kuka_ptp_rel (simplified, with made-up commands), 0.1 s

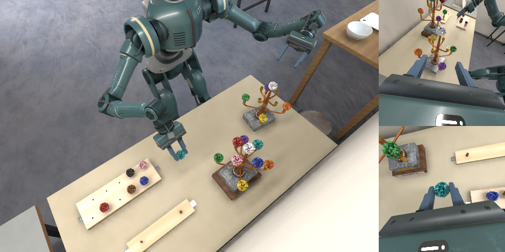R joints 31 56 -11 107 -126 88 21, 524 -396 160, 56 0 -83, -1 -100 0, 35. L joints 53 33 -10 82 -83 99 -48, 537 208 271, 14 -86 -49, -99 -16 1, 70. Torso joints 378. Base. Camera 834 -591 945, -42 33 -85, 65 76 -3

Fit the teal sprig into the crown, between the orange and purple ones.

R: PTP_REL {A1 3.80, A2 -2.44, A3 -2.86, A4 -0.36, A5 -0.19, A6 1.64, A7 -0.66}
R: GRIP(23.2)
